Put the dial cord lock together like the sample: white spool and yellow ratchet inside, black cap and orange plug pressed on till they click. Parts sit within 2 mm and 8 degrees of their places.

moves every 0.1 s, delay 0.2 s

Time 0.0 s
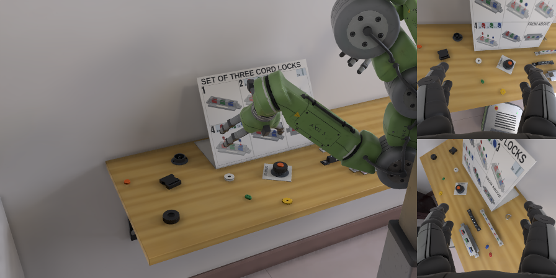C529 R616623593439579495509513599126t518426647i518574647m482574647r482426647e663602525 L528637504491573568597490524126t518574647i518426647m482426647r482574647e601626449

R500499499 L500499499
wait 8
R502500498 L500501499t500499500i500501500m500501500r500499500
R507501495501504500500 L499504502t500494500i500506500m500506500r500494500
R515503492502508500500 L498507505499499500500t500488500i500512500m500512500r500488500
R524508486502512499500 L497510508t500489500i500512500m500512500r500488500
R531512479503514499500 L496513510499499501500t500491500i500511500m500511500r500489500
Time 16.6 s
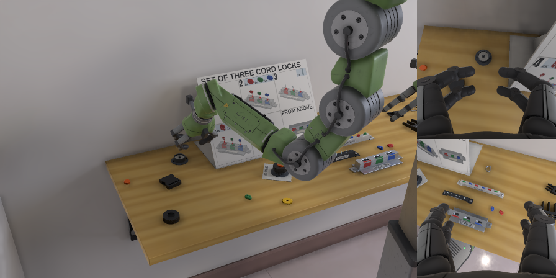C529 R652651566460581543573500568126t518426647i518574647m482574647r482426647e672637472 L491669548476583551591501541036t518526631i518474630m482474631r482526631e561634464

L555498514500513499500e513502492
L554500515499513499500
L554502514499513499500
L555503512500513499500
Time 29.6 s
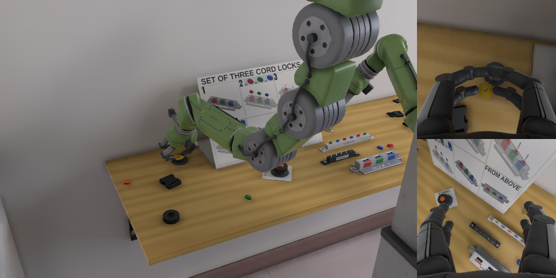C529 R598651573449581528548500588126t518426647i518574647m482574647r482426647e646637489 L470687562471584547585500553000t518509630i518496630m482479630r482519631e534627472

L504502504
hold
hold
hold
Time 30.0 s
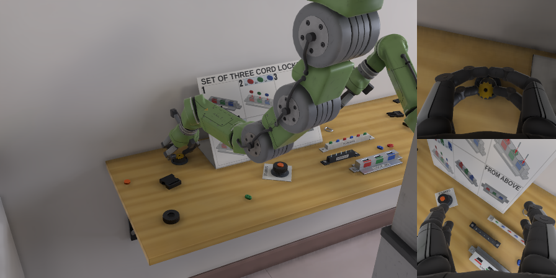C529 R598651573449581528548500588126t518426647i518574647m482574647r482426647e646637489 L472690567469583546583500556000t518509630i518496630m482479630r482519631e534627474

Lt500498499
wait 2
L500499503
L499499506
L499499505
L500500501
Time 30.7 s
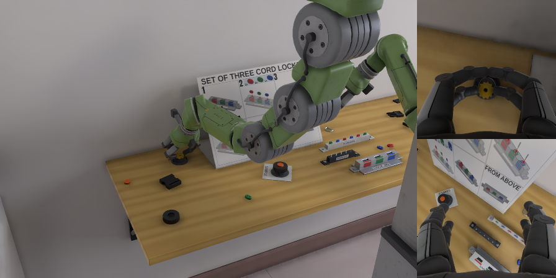C529 R598651573449581528548500588126t518426647i518574647m482574647r482426647e646637489 L472690568469583546583500556000t518509630i518496630m482479630r482519631e533626475

L501501500
L501501499
hold
hold
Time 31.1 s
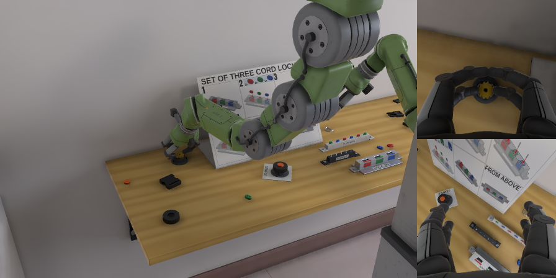C529 R598651573449581528548500588126t518426647i518574647m482574647r482426647e646637489 L471691569469583546583500556000t518509630i518496630m482479630r482519631e533626476

hold
Lt500499499
hold
Lm500503499
Lt500503500i500496500m500501499r500499499
Lt500512503i500485501m500498500r500503500
Lt500517500i500478500m500495500r500506500
Lt500514500i500481500r500506500
hold
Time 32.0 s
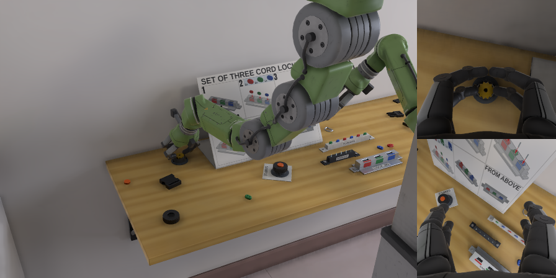C529 R598651573449581528548500588126t518426647i518574647m482574647r482426647e646637489 L471691569469583546583500556012t518516632i518488631m482478630r482520630e533626476

Lr500502500
Lt500499500i500499500
Lt500499500
hold
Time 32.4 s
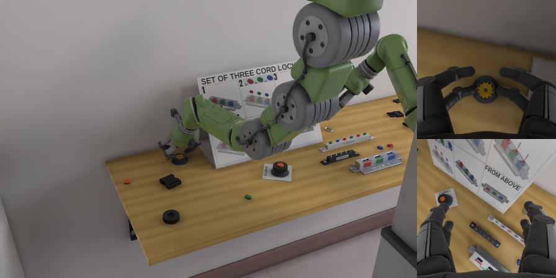C529 R598651573449581528548500588126t518426647i518574647m482574647r482426647e646637489 L471691569469583546583500556037t518526631i518473631m482474631r482526630e533626476

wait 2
L500498499
L500493499
L501488499
L501483499
L501481499
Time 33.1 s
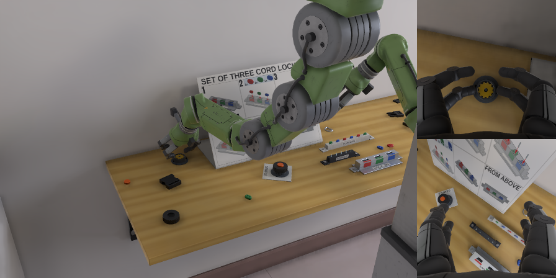C529 R598651573449581528548500588126t518426647i518574647m482574647r482426647e646637489 L471688569469583546583500556037t518526631i518474631m482474631r482526630e533626476

L501487499
hold
L500499500
hold
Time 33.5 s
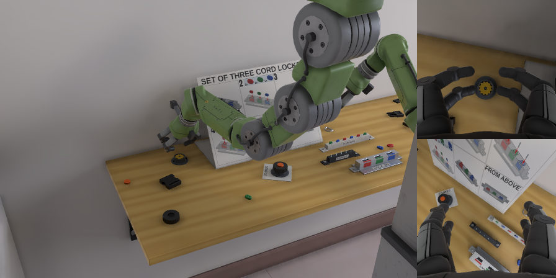C529 R598651573449581528548500588126t518426647i518574647m482574647r482426647e646637489 L472683569469583546583500556037t518526631i518474631m482474631r482526631e534626475

L500498498t500503500i500498500m500497500r500503500
L500494489500498500500t500507502i500493502m500492502r500508502
L499489478500496500500m500493502
L499487468500495500500
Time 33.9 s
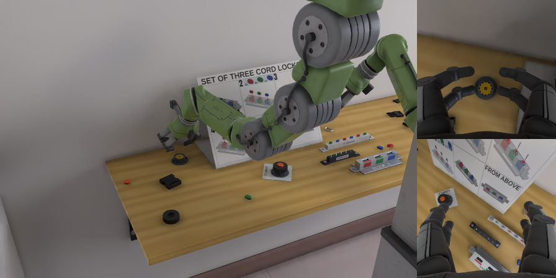C529 R598651573449581528548500588126t518426647i518574647m482574647r482426647e646637489 L471682567468583546582500557042t518529631i518472631m482471631r482528631e534626474

L498487460500493500500
L498489455500492500500e514513472
L497491452500492500500e515512471
L497495451500491500500e516509472
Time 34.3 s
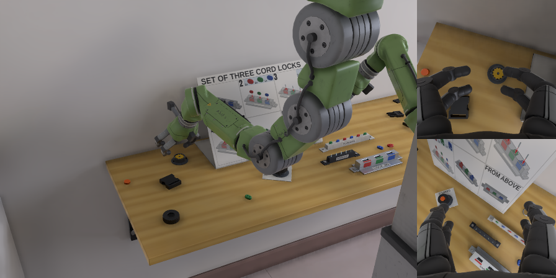C529 R598651573449581528548500588126t518426647i518574647m482574647r482426647e646637489 L470677551464583543576500564050t518533633i518467632m482467633r482533632e540631463

L497496451500491500500e517506473
L497499450499491500500e518505474
L497501450499491500500e518504476
L497503450500491500500e519503477
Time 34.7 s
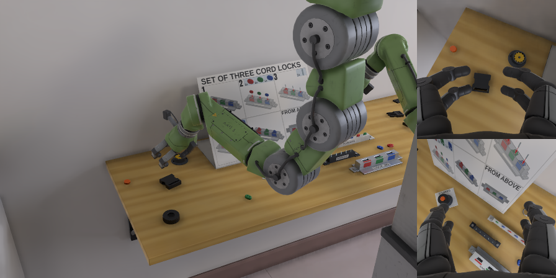C529 R598651573449581528548500588126t518426647i518574647m482574647r482426647e646637489 L469675530459583538568499574050t518533633i518467632m482467633r482533632e547634450

L497505451500491500500e520502479
L497508452499491501500e521502482
L498511453499491501500e521501484
L498513457500492500500e519500488
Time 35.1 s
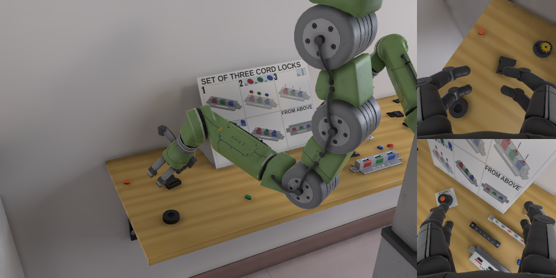C529 R598651573449581528548500588126t518426647i518574647m482574647r482426647e646637489 L467677509454583533557500582050t518533633i518467632m482467633r482533632e556635441

L499513464500494500500e516500492
L499512473499495500500
L499509482
L500505490500498501500
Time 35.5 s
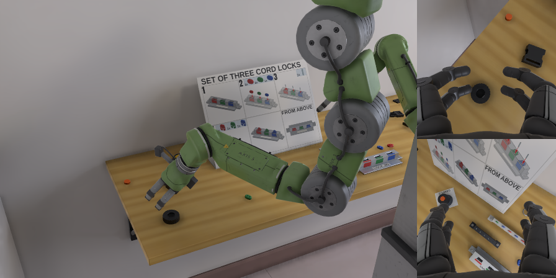C529 R598651573449581528548500588126t518426647i518574647m482574647r482426647e646637489 L466683493452583528549499587050t518533633i518467632m482467633r482533632e563635437

hold
hold
hold
L503510501
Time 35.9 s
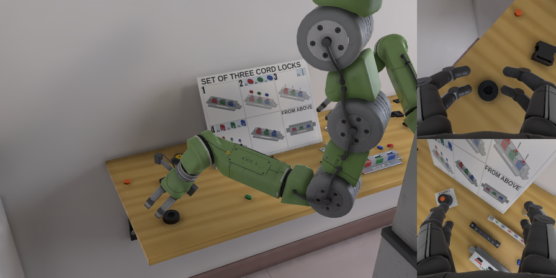C529 R598651573449581528548500588126t518426647i518574647m482574647r482426647e646637489 L466684491451583527548500588050t518533633i518467632m482467633r482533632e565635437

L505520501
L504521501
L502516500
L501511499500500500500
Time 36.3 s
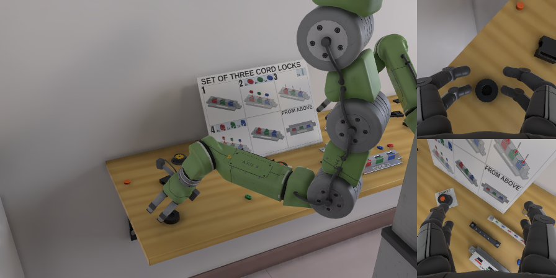C529 R598651573449581528548500588126t518426647i518574647m482574647r482426647e646637489 L467691491451583527548500588050t518533633i518467632m482467633r482533632e565636436

L501507499t500497498i500503498m500502498r500497498
L501503499t500495498i500505498m500505498r500495498
L501501499
Li500505499r500496499
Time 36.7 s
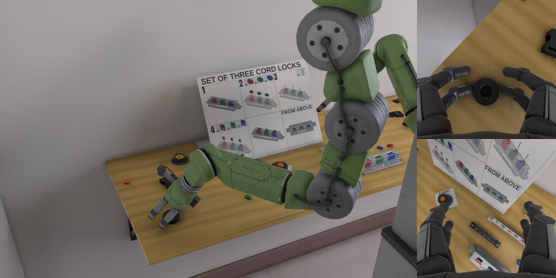C529 R598651573449581528548500588126t518426647i518574647m482574647r482426647e646637489 L467695491451583527548500588045t518530631i518469631m482469631r482531631e565636436

Lt500496500i500505500m500501500r500499500
Lt500493500i500505500
Lt500495500i500505500
L500500499i500505500
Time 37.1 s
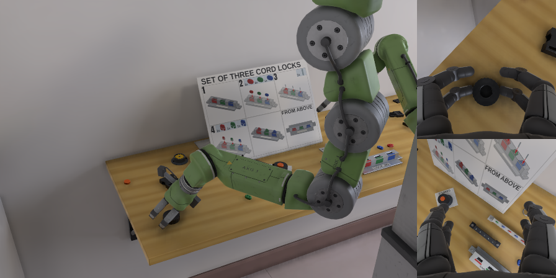C529 R598651573449581528548500588126t518426647i518574647m482574647r482426647e646637489 L468695491451583527548500588034t518525631i518475631m482470631r482530631e565636436

Li500505500
Lt500499500i500505500
Li500505500
Lt500498500i500505500
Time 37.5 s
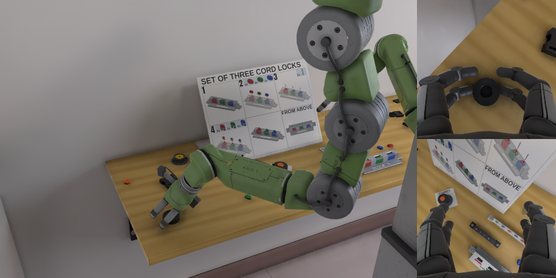C529 R598651573449581528548500588126t518426647i518574647m482574647r482426647e646637489 L467695491451583527548500588026t518522631i518481630m482470631r482530631e565636436

Li500505500
Lt500498500i500505500
Lt500498500i500505500
Li500505500
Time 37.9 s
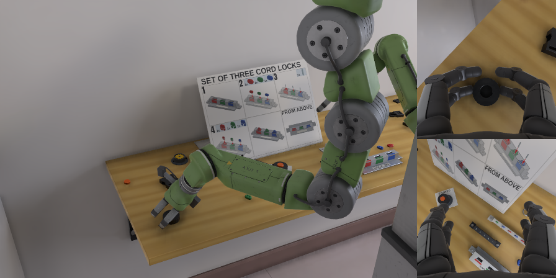C529 R598651573449581528548500588126t518426647i518574647m482574647r482426647e646637489 L467695491451583527548500588018t518520631i518486630m482470631r482530631e565636436

Lt500498500i500505500
Li500505500
Lt500498500i500505500
Lt500498500i500504500
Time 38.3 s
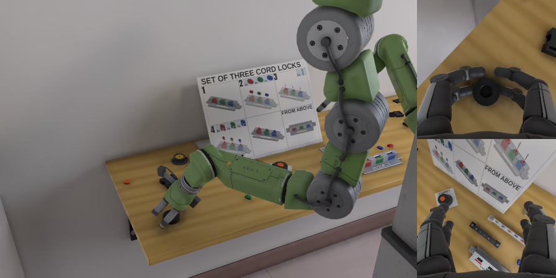C529 R598651573449581528548500588126t518426647i518574647m482574647r482426647e646637489 L467695491451583527548500588010t518518631i518492631m482470631r482530631e565636436

Lt500498500
Lt500498500
Lt500498500
Lt500498500
Lt500498500
Lt500498500
Lt500498500
